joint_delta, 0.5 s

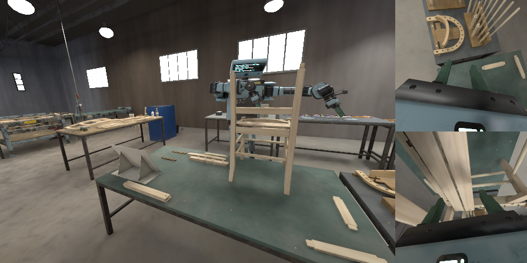R joints 106 14 -94 79 91 -65 -5, 549 30 1103, 27 33 -91, -93 35 -15, 82. L joints 91 69 -82 85 56 -74 -115, 545 582 1073, 41 41 -82, 71 -70 0, 43. Torso joints 513. Base. Camera 1718 -299 1248, -96 -12 -24, -12 99 -4

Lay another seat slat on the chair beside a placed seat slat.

R512695512691535501472500 L501500501501500499500500 B500500500
